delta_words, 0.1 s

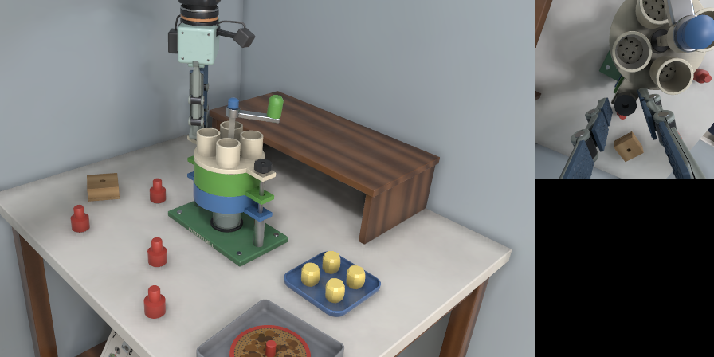R -101 421 976, -1 100 -1, -3 -1 -100, 40. Base. Camera 607, 3 48 88, 100 -6 0

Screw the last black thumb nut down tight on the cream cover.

R right 0 tipaway 1 ccw 29 B500500500
